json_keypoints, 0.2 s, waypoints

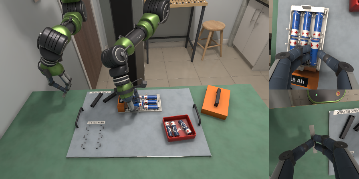R 414 -242 96, 0 9 -100, -1 100 9, 0, tips 0 -8 145, 12 6 146, -12 7 146. L 472 80 43, -16 27 -95, 99 4 -15, 13, tips 0 15 145, 12 -15 146, -12 -15 146. Base. Camera 923 120 574, -71 -6 -70, -3 100 -6
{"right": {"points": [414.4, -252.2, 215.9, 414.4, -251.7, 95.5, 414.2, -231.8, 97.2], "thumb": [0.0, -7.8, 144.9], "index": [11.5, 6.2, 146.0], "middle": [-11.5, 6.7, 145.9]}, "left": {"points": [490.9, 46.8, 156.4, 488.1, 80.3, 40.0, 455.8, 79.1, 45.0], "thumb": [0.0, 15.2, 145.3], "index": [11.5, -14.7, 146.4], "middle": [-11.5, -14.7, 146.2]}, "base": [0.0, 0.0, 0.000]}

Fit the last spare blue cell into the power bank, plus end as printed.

{"right": {"points": [414.3, -252.1, 216.0, 414.3, -251.6, 95.6, 414.1, -231.7, 97.3], "thumb": [0.0, -1.6, 142.6], "index": [11.5, 0.5, 143.4], "middle": [-11.5, 1.2, 143.9]}, "left": {"points": [491.1, 45.2, 155.0, 482.1, 77.5, 39.4, 462.3, 76.8, 42.4], "thumb": [0.0, 7.4, 141.9], "index": [11.5, -7.3, 143.7], "middle": [-11.5, -7.3, 143.5]}, "base": [-0.1, 0.0, 0.000]}
